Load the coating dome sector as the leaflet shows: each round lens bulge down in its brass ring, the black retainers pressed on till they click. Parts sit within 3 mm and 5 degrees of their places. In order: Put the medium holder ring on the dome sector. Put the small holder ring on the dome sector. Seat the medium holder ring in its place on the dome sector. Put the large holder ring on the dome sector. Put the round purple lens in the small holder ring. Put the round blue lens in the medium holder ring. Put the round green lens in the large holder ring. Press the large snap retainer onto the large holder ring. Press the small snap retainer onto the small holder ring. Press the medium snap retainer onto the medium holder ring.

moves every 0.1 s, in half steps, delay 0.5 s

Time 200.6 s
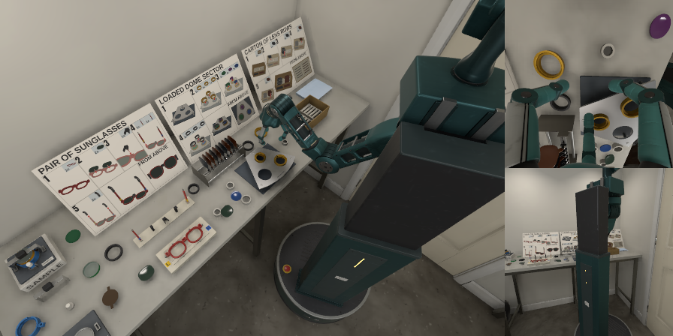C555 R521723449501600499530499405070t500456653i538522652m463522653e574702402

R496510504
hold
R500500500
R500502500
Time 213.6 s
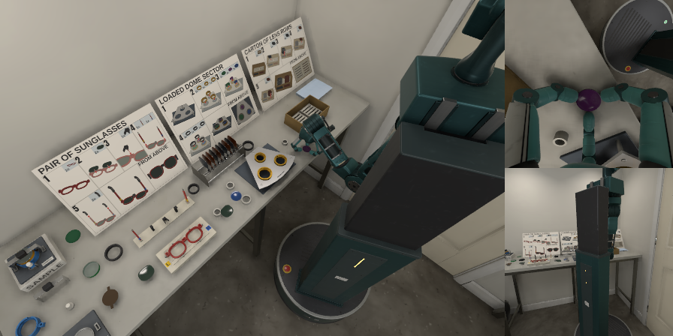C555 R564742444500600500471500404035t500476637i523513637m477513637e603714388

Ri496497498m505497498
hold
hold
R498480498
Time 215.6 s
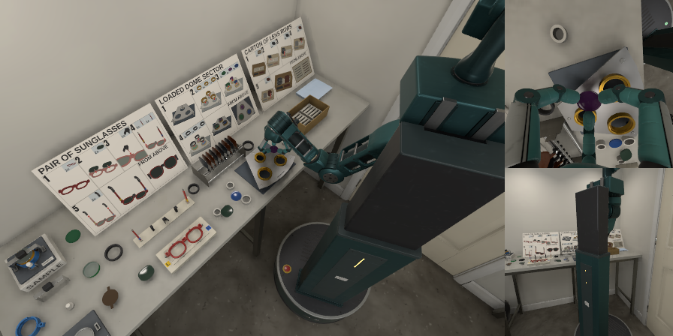C555 R523726429501600500499500400032t500476636i521512636m479512636e576705393

hold
R502510500
R502520500
R502526500
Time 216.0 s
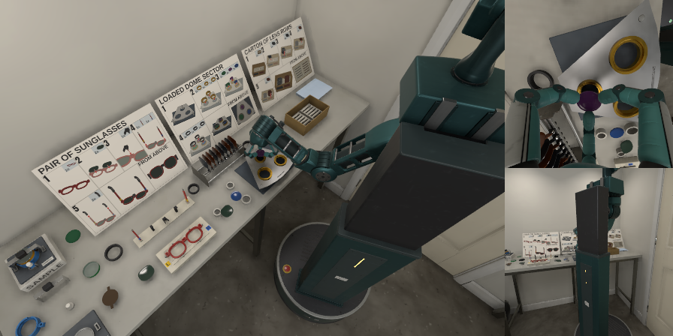C555 R512726425501600500505500400032t500476636i521512636m479512636e567701392

R502524500t500502499i497498498m504498498
R502516500t500501500i499499500m501499500
Rt500499500i501500500m499500500
Rt500498500i501501500m499501500
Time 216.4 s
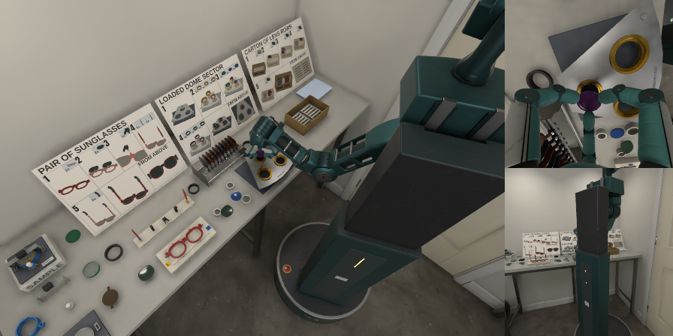C555 R512727425500600500505500400032t500476636i521512636m479512636e568701392

Rt500497500i502501500m498501500
Rt500495500i505503500m495503500
Rt500495500
hold
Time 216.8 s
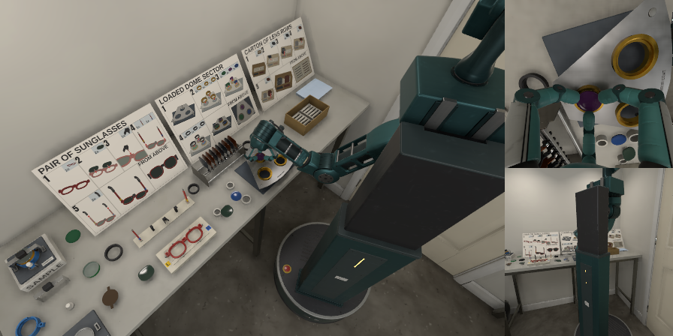C555 R512731425500600500505500400032t500476636i521512636m479512636e570703391

hold
hold
Ri500500501
hold
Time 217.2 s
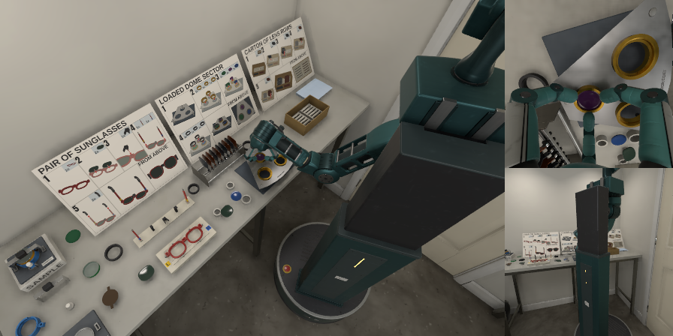C555 R512731425500600500505500400040t500472636i524514636m476514636e570703391

hold
R500486500
R498474498500498500500
R493464491500496500500
R488462481500490500500i501500500
R482466466500478500500
R475476455500468500500t500499501m499501501
R470484449500462500500
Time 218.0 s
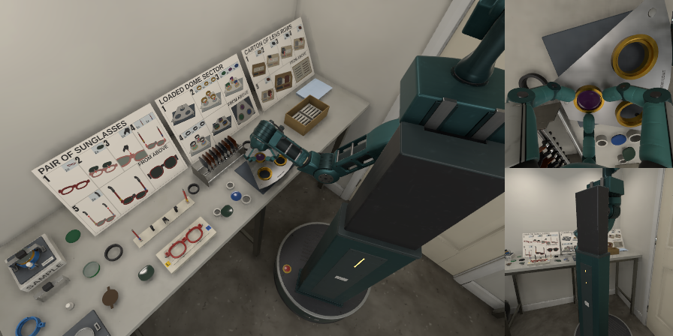C555 R512730425500600500505500400045t500469636i526515637m473515636e570702391

R472490451500462500500t500499500i501501499
R475494453500462500500i501501500
R475496455500462500500t500499500m499501500
R475498455498460500500
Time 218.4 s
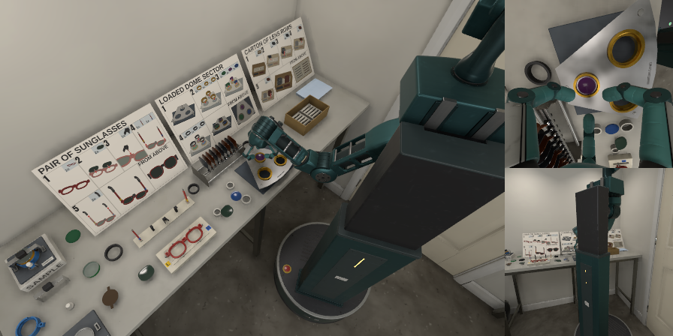C555 R510723421500600500513500401045t500469636i527515637m473515636e566701390

R475500456498462500500
R475502455500462500500
R475502456500462500500
R475506456498460502500
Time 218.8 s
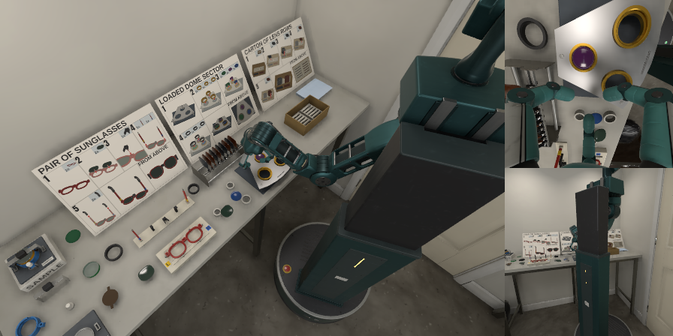C555 R504721411500600501539500408047t500468636i528516636m473516637e565700386

R475508456498462502500
R475516455500462500500
R475520456500462500500
R477532458498462500500
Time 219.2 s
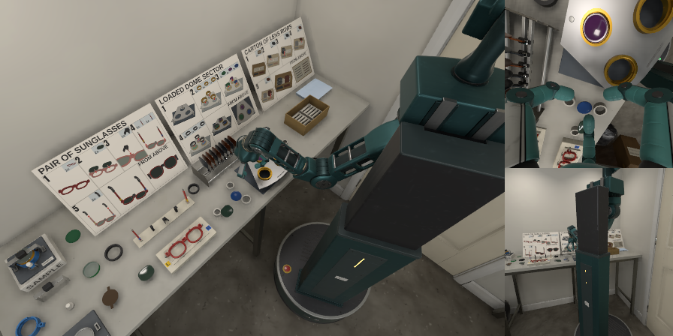C555 R499721402501600501562500422048t500467637i528516637m472516637e564700383

R480544462498462500500
R485554472500468502500
R492552483500476502500
R497534492
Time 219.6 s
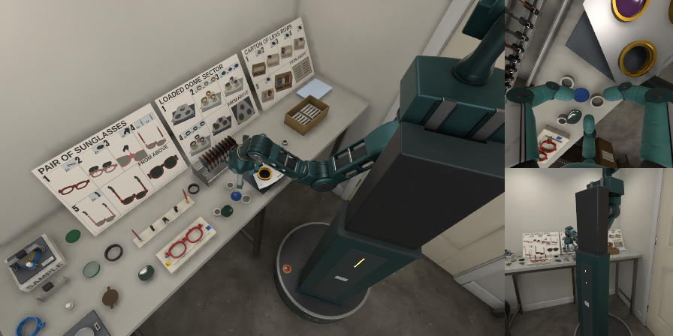C555 R493723393500600500582500442048t500467637i528516637m471516637e564700380

hold
hold
hold
R498514500
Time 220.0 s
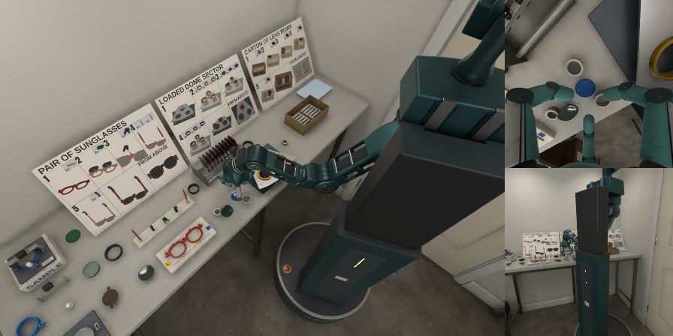C555 R489731385501600500594500465048t500467637i528516637m471516637e565701379

R494526501
R496534500500498500500
R496530500
R500520500
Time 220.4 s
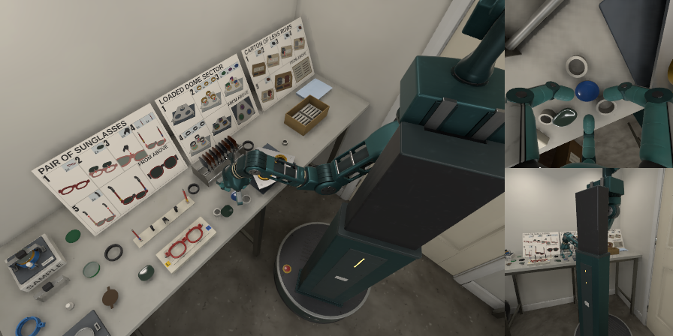C555 R489735384500600500595500470048t500467637i528516637m471516637e567702379

hold
hold
R500500500t500503500i498499500m503498500
Rt500508500i493496500m508496500
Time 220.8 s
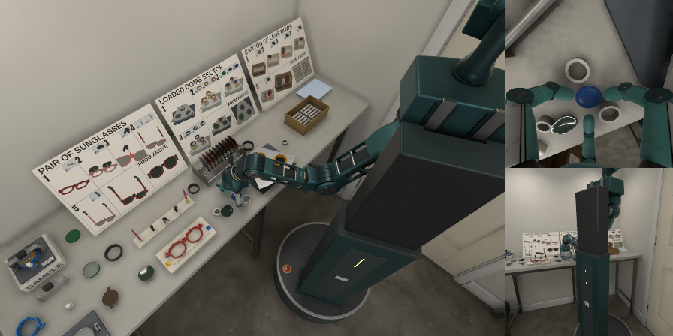C555 R488741384500600500596500471048t500467637i528516637m471516637e567702379

Rt500502500i498499500m502499500
Rt500503499i495497498m505497498
Rt500503498i495497497m505497497
Rt500505498i494497497m506497497
Ri494497497m506497497
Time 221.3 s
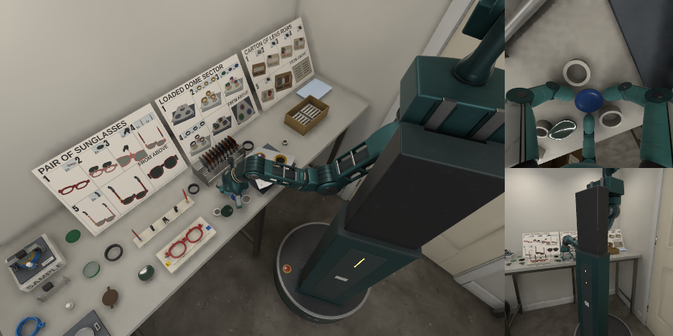C555 R488742384500600500596500471048t500468637i528516637m472516637e568703379

hold
hold
R500488500
R500474500
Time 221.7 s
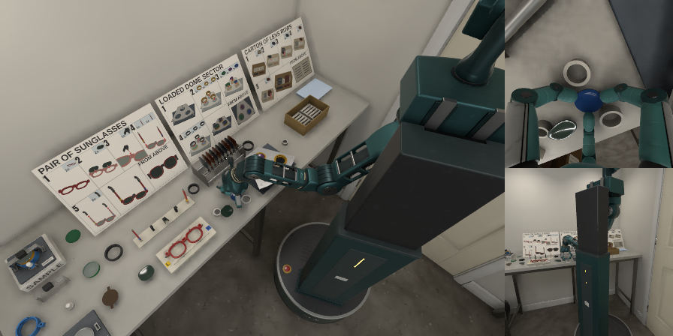C555 R488742384500600500596500471038t500473636i523514636m477514636e568703379

R504460504500502500500
R511454509
R525450521500506500500
R540452534500510500500
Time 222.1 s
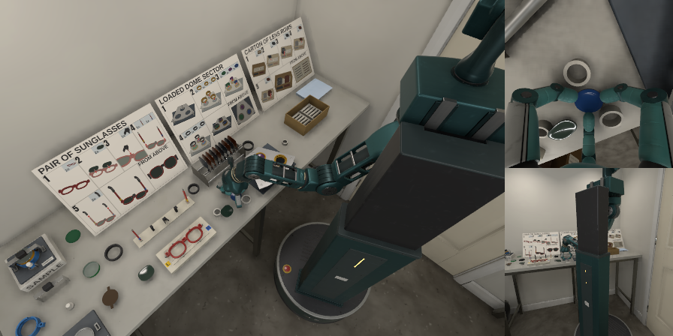C555 R488742384500600500596500471037t500473636i523514636m477514636e568702379

R558462548500516500500
R569472557500520498500
R578484566500522498500
R582490569500524498500
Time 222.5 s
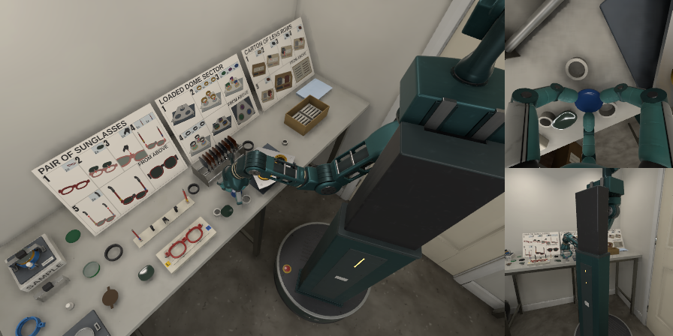C555 R489735385500600500595500470037t500473636i523514636m476514636e567702379

R587496573500528498500
R589500573500532498500
R589502573500534498500
R584500569500532498500
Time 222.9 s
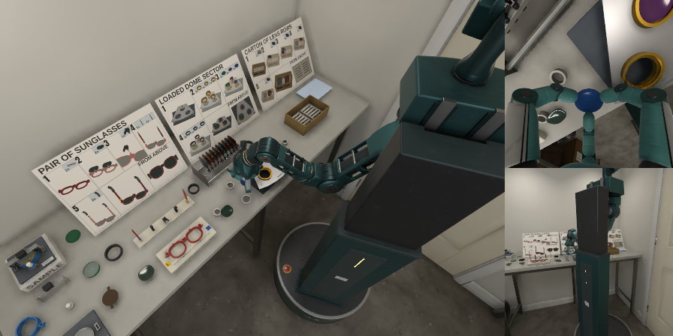C555 R499727394499600500592501460038t500473637i523514636m476514636e572704382

R571500561502528498500
R553500544502522500500
R529500523
R511500509500504498500
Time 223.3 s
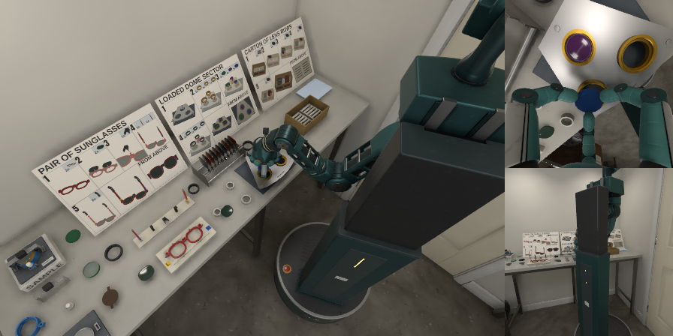C555 R517726408499600500582500443038t500473637i523514636m476514636e582709386

hold
R498500500
hold
hold
